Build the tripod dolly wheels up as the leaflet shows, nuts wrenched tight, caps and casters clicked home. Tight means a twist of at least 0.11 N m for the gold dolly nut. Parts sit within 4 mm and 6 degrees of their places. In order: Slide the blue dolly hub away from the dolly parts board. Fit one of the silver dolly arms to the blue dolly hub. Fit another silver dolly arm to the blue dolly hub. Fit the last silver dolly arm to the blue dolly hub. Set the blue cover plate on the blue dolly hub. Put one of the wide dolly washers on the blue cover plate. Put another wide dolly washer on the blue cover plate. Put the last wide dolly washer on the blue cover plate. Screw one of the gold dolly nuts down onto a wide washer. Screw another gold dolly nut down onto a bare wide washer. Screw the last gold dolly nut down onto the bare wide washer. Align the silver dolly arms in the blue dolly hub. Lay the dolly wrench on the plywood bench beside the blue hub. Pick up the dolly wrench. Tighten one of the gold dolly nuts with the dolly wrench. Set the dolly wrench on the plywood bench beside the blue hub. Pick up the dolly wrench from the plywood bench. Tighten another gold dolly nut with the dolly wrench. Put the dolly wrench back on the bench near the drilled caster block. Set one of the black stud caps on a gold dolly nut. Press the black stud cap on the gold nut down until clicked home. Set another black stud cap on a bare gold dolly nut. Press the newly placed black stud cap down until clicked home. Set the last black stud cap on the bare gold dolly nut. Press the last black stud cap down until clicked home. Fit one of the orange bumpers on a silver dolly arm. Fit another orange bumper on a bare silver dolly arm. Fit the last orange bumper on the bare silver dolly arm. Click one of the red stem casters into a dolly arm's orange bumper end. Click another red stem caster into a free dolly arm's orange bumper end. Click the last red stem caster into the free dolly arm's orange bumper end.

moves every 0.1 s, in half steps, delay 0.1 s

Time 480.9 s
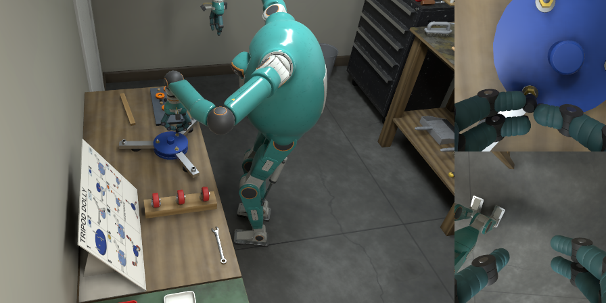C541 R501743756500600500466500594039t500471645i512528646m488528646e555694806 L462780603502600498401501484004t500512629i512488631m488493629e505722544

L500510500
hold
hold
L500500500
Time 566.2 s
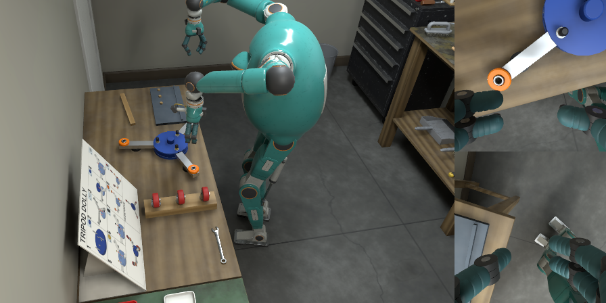C541 R473754715500600500588500548036t500473646i512526646m488526647e507707781 L481756568497600499513501599046t500532629i512469630m488469630e547677537

R446520417499584502500 L493460603
R448520421499580502500 L492462598
R451518423500578500500 L495462595501502498500e397562511
R460514441500562500500e472498438 L495470575e413544521
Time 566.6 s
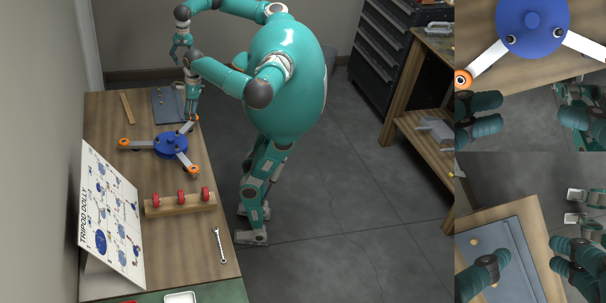C541 R462758697500600500599500489036t500473646i512526646m488526647e495709763 L480747590498600500513501599046t500532629i512469630m488469630e530689535

R472512458499544502500 L497480553500500497500
R486504479499524502500 L499488527
R496502492
hold
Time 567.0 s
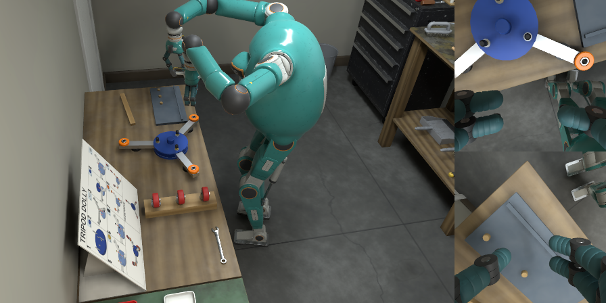C541 R455761687501600500590500456036t500473646i512526646m488526647e491709753 L479742602500600499513501599046t500532629i512469630m488469630e516696539

hold
hold
B500502502
B498507507
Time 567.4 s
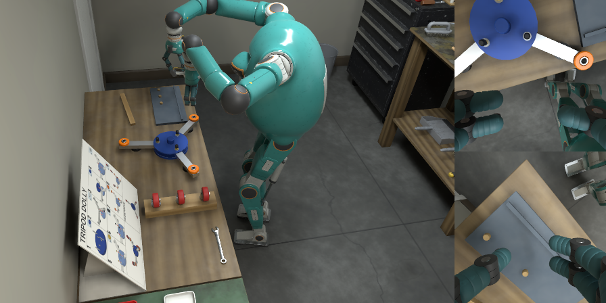C541 R455760687500600500590500456036t500473646i512526646m488526647e491709753 L479742602500600500513500599046t500532629i512469630m488469630e516696539

B497512512
B495518518
R501500496 B494523523
B493527527
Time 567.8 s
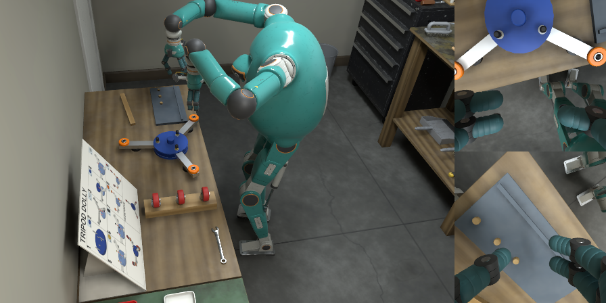C541 R455760677500600500591500459036t500473646i512526646m488526647e488709745 L482742593500600500509500600046t500532629i512469630m488469630e521696533

B492531530
B491533533
B491535536
B491536537
